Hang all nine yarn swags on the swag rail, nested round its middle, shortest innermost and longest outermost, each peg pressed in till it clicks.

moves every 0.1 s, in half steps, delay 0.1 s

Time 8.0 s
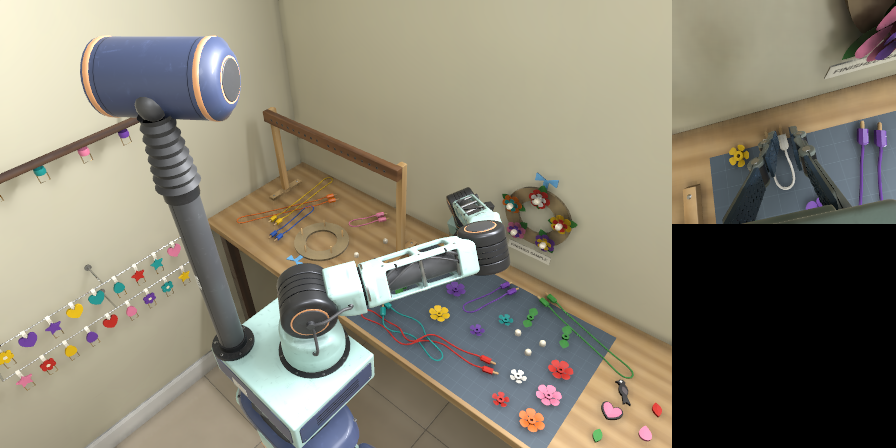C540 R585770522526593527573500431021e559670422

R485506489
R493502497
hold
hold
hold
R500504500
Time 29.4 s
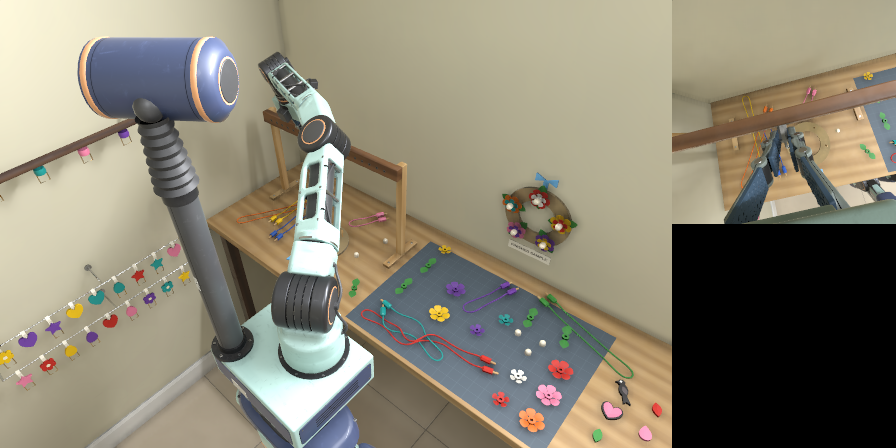C540 R465695578525594525573499432014e483639481

R496504501504500499503
R496500501
R493482495
R487468489502500500519
R468464466501502504500
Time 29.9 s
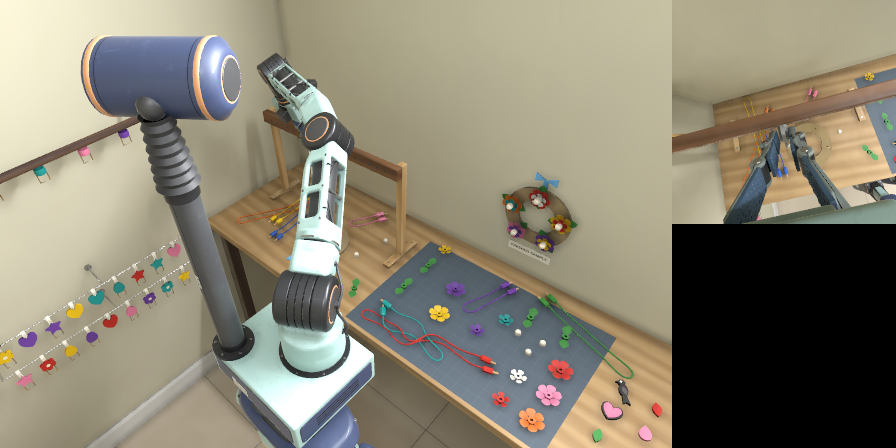C540 R464693578526593527573500431017e484636480

R453472447501510514500e529466475
R463500445504526534500e565476471
R486532456506540552500e599490466
R510548471505546560500e616506462
R518548480506548564500e621520456
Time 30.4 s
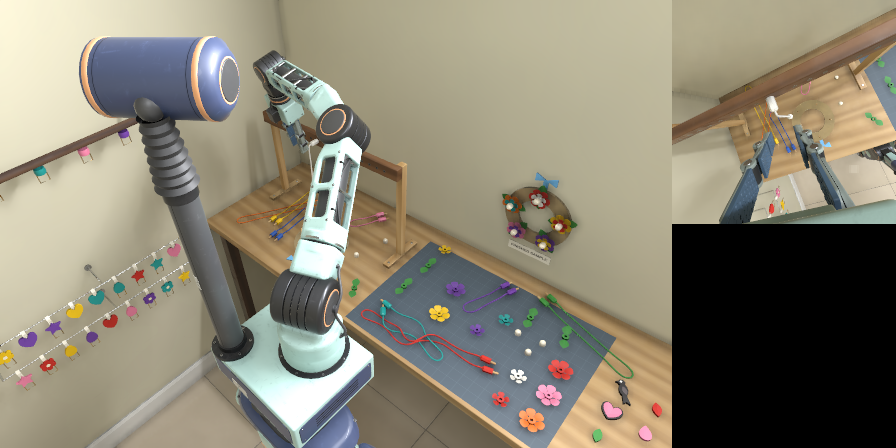C540 R457693566505596527553521418037e503630471

R521548485506548564500e620530450
R526550488506548564500e616538443
R526548488506548564500e609546439
R528550488506548564500e604554434
R528548488508546562500e591556432
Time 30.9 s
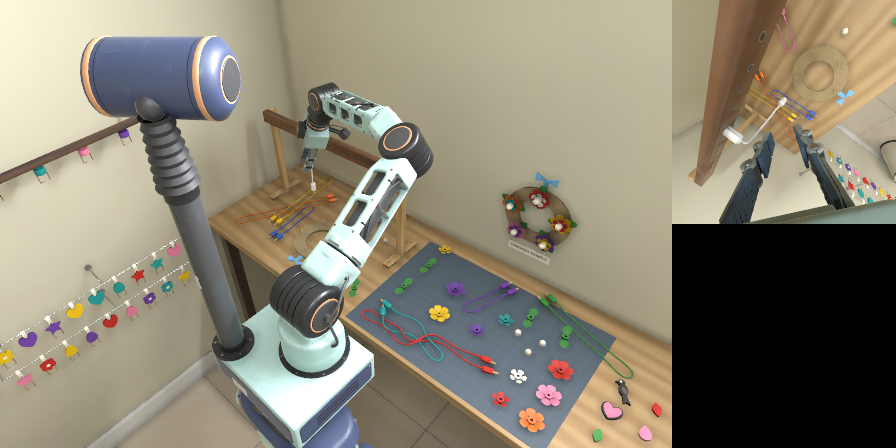C540 R463706562466585540494540409037e533640456

R528550488508548562500e581556431
R528550488508548562500
R526548488508548562500
R524548488508546564500
R524544488508544562500e514504478
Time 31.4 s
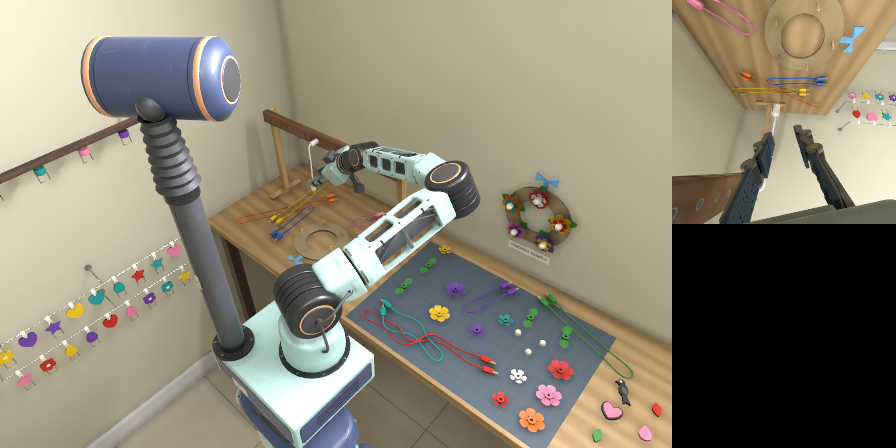C540 R470719558448555565436524427037e548650441

R524538490505540550500e508512492
R521526495504530536500e509524496
R514516497502516518500e506520499
R504504499501506506500
hold
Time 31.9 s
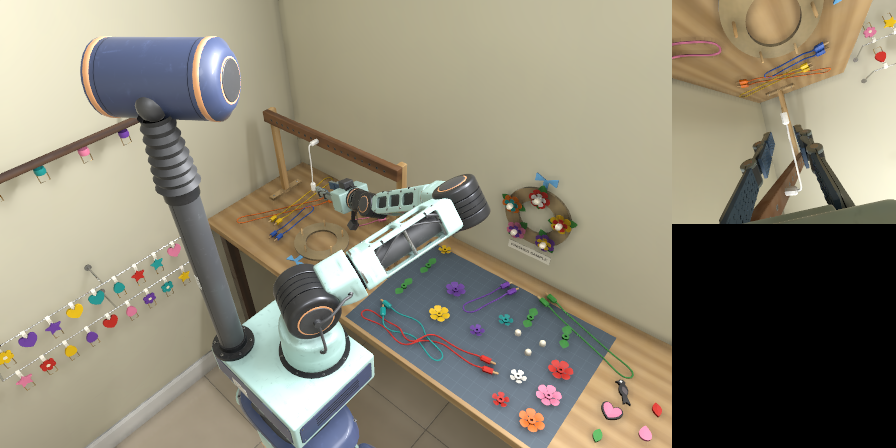C540 R474727556451535580414500448037e550654439

hold
hold
R479504505502514500500
R461508511502534502500
R450512515504550501500
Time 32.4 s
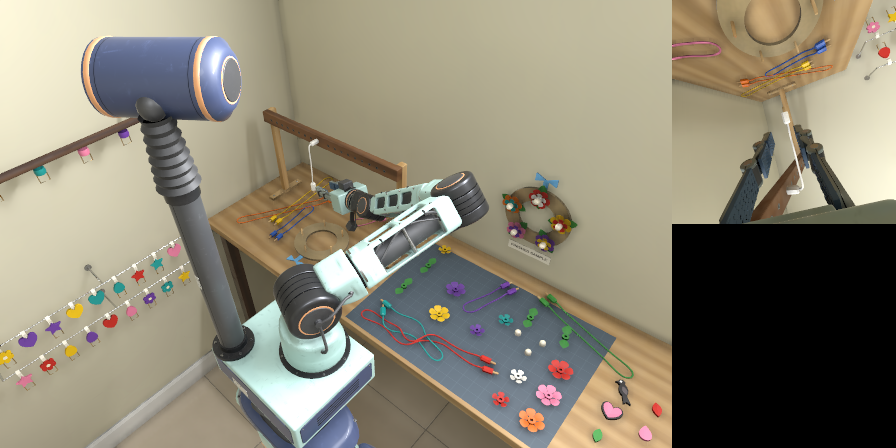C540 R472727557457533584411499455037e541645449

R453516517504560499500
R458522522502562498500
R461524529502556498500
R478520532500538500500
R496514528500520500500
